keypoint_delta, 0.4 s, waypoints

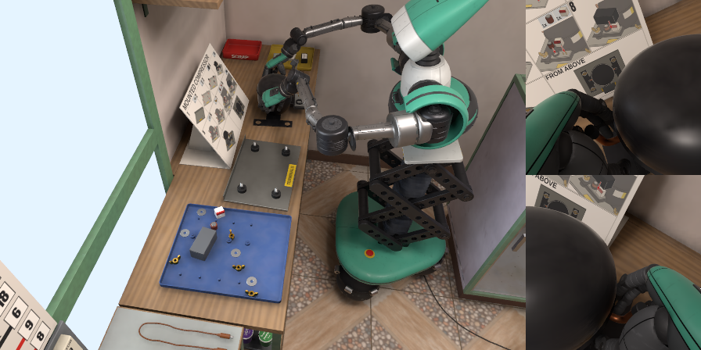R 53 990 1476, 6 96 -27, -99 8 7, 32, tips 15 23 124, 24 70 125, 6 70 126, -10 40 66, -22 39 59. L 41 983 1295, 8 96 25, 99 -6 -10, 32, tips 15 -24 124, 23 -71 125, 6 -70 125, -10 -40 66, -21 -39 59. Base. Camera 1848, 0 73 69, 100 0 0

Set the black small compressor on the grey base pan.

R500500500486501501514499499t500507500i500493500m500490500r500500500l500500500 L500500500488501501512499499t500495500i500507500m500508500r500500500l500500500 B500500500
